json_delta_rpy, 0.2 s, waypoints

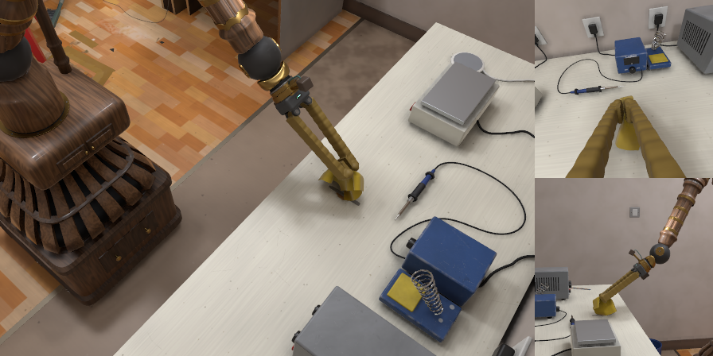R 930 289 889, 80 1 -60, 1 -100 0, 2. Camera 1204 -354 1778, -36 46 -81, 78 63 1

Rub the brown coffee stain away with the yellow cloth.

{"arm": {"position": {"x": 0.0, "y": -0.1, "z": -0.1}, "grip": 0.00}}
